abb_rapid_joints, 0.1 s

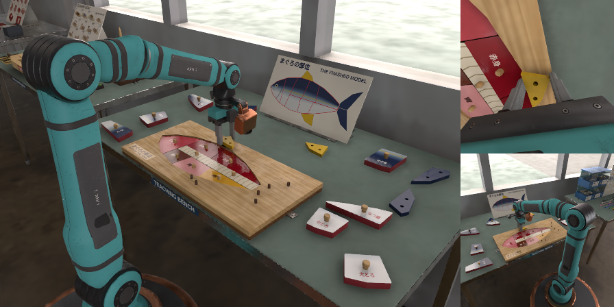R joints 3 -3 115 0 68 103, 605 -27 47, 0 0 -100, 96 -27 0, 46. Base. Camera -371 -709 663, 72 49 -49, 55 -83 -3
MoveAbsJ [2.9,-2.8,114.8,0.1,67.7,102.7], vmax, fine, tool0;
g_MoveTo 46.0;
Set_base [0.0,0.0,0.0];

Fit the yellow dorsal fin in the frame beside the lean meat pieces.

MoveAbsJ [2.9,-2.6,115.3,0.1,67.1,102.8], vmax, fine, tool0;
g_MoveTo 36.0;
Set_base [0.2,-0.1,0.0];
